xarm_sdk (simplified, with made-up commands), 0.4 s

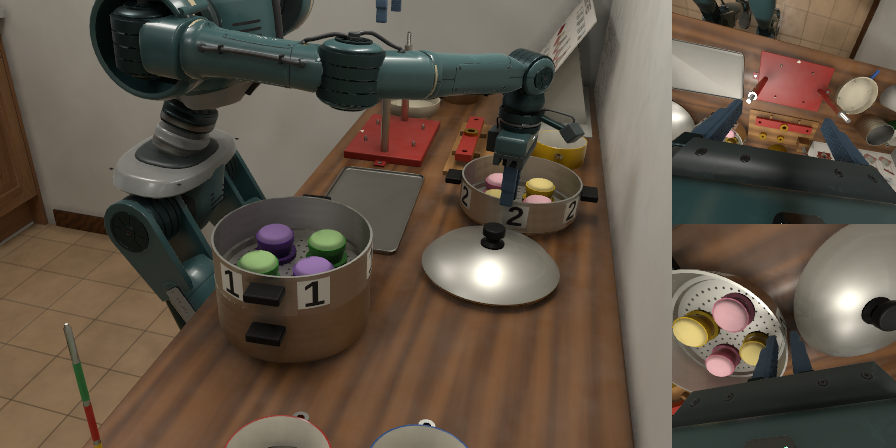R 577 -32 75, 0 0 -100, -14 -99 0, 18. L 282 281 298, 0 0 -100, 0 100 0, 110. Base. Camera 601 -1021 552, -27 83 -49, 95 32 0
right.set_servo_cartesian([576.9, -31.9, 74.8, 179.9, 0.1, -8.0])
right.set_gripper_position(139)
left.set_servo_cartesian([282.0, 280.9, 298.4, -179.9, 0.0, 180.0])
left.set_gripper_position(850)
base.move(0.0, 0.0, 0.0)

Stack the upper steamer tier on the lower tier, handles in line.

right.set_servo_cartesian([577.2, -32.9, 35.3, 180.1, -0.3, -8.0])
left.set_servo_cartesian([282.2, 281.2, 298.3, -179.9, 0.0, 180.0])
base.move(0.0, 0.1, 0.0)
